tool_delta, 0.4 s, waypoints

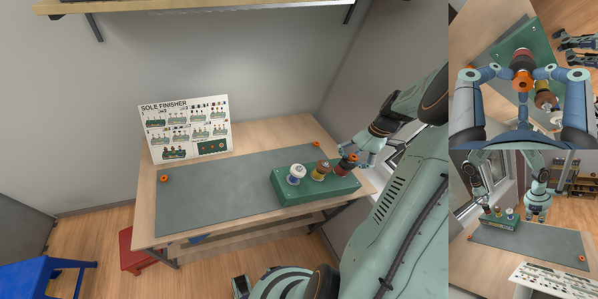R 503 545 412, 0 100 0, -79 0 -61, 35, tips 0 -26 132, 22 12 132, -22 13 132. Base. Camera 1534, 0 76 65, 100 0 0

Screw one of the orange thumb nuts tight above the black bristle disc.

R500500500500500500481t500506498i491495496m508495496
